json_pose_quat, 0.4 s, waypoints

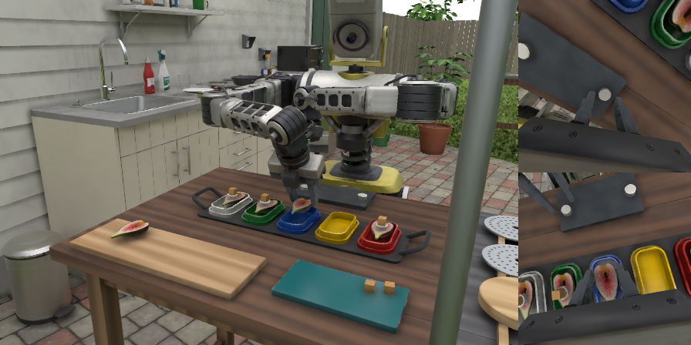R 404 -22 58, -47 3 -88, 7 100 0, 40. L 235 -74 49, 0 0 -100, 28 -96 0, 34. Base. Camera 1248 250 407, -86 -39 -31, -41 91 0
{"right": {"position": [0.404, -0.022, 0.058], "rotation": [0.243, -0.033, -0.969, -0.009], "gripper": 0.040}, "left": {"position": [0.235, -0.074, 0.049], "rotation": [0.001, 0.990, 0.139, 0.001], "gripper": 0.034}, "base": [0.000, 0.000, 0.000]}

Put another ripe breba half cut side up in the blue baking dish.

{"right": {"position": [0.405, -0.022, 0.042], "gripper": 0.038}, "left": {"position": [0.234, -0.074, 0.027], "gripper": 0.031}}
